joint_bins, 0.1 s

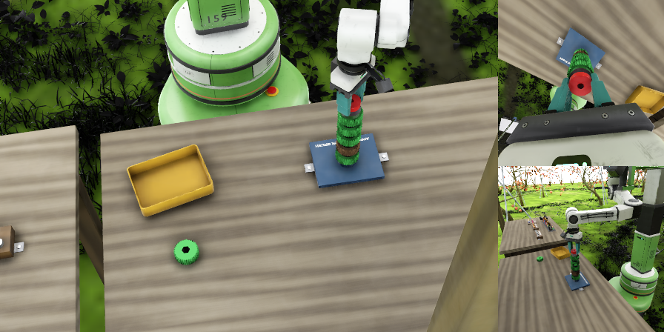R joints -72 81 92 91 -81 -88 121, 782 201 236, 0 0 -100, 64 -77 0, 38. Torso joints 538. Base. Camera 1765 -122 1522, -56 5 -83, 18 98 -6

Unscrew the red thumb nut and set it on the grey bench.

128 127 127 128 129 127 89 81 128 128 128 128
